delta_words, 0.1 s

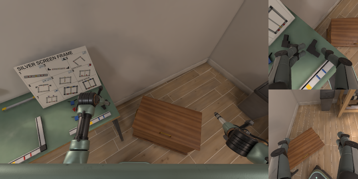R 484 648 213, 46 73 50, 63 13 -77, 126, tips 0 -75 146, 12 74 147, -12 74 147. L -208 725 402, 3 88 47, 93 15 -34, 42, tips 0 30 146, 12 -29 147, -12 -29 147. Base. Head 0 56. Camera 801, 0 83 56, 100 0 0

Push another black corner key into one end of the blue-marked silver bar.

R right 0 tipaway 0t500500500i500500500m500500500 L down 4 away 9 tipnear 9 cw 8 tipleft 4 close 1t500500500i500499500m500499500 B500500500
